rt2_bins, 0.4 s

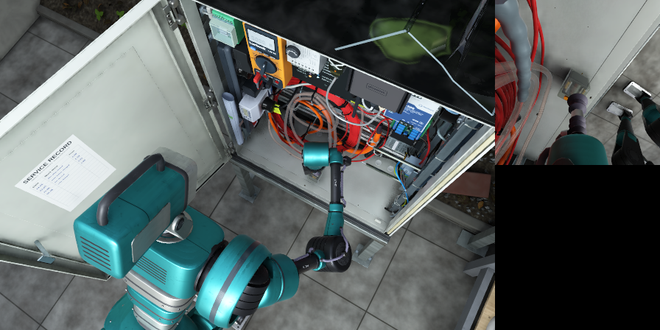R 505 -157 72, 9 -5 -99, -73 -69 -3, 40. Camera 86 -318 1347, 24 27 -93, 52 -85 -12

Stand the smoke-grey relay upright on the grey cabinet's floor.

0 85 128 155 128 86 128 0
